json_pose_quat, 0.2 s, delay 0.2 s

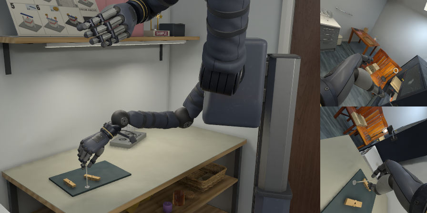R 569 39 99, 43 0 -90, 30 94 14, 7, tips 15 31 124, 15 63 125, 7 43 74, -10 40 66, -21 39 60. L 365 414 614, 77 50 -39, 55 -83 3, 96, tips 15 12 123, 21 -106 124, 4 -106 125, -13 -107 122, -28 -104 102. Base. Camera 23 1093 609, 23 -95 -23, -97 -24 1
{"right": {"position": [0.569, 0.039, 0.099], "rotation": [0.216, 0.163, 0.962, 0.036], "gripper": 0.007, "thumb": [0.015, 0.031, 0.124], "index": [0.015, 0.063, 0.125], "middle": [0.007, 0.043, 0.074], "ring": [-0.010, 0.040, 0.066], "little": [-0.021, 0.039, 0.060]}, "left": {"position": [0.365, 0.414, 0.614], "rotation": [0.147, -0.796, -0.247, -0.533], "gripper": 0.096, "thumb": [0.015, 0.012, 0.123], "index": [0.021, -0.106, 0.124], "middle": [0.004, -0.106, 0.125], "ring": [-0.013, -0.107, 0.122], "little": [-0.028, -0.104, 0.102]}, "base": [0.000, 0.000, 0.000]}

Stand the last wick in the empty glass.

{"right": {"position": [0.569, 0.039, 0.100], "gripper": 0.000, "thumb": [0.015, 0.037, 0.124], "index": [0.016, 0.056, 0.125], "middle": [0.006, 0.043, 0.075], "ring": [-0.010, 0.040, 0.067]}}
